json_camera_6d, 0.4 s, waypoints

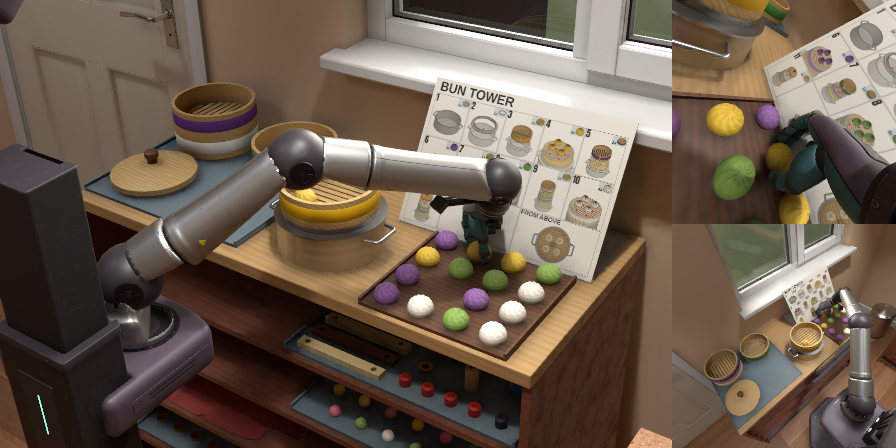R 272 47 1865, 13 84 53, -15 -51 85, 45, tips 15 16 124, 24 75 125, 6 77 125, -10 40 66, -21 39 60. Base. Camera 1045, -5 -85 -52
{"arm": {"position": [0.272, 0.047, 1.865], "rotation": [-0.979, 0.194, -0.059, -0.152, -0.507, 0.848], "gripper": 0.045, "thumb": [0.015, 0.016, 0.124], "index": [0.024, 0.075, 0.125], "middle": [0.006, 0.077, 0.125], "ring": [-0.010, 0.040, 0.066], "little": [-0.021, 0.039, 0.060]}, "base": [0.000, 0.000, 0.000]}

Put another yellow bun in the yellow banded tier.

{"arm": {"position": [0.272, 0.049, 1.866], "rotation": [-0.979, 0.194, -0.059, -0.152, -0.507, 0.848], "gripper": 0.039, "thumb": [0.015, 0.022, 0.124], "index": [0.023, 0.072, 0.125], "middle": [0.006, 0.074, 0.124], "ring": [-0.010, 0.040, 0.065], "little": [-0.021, 0.039, 0.059]}, "base": [0.000, 0.000, 0.000]}
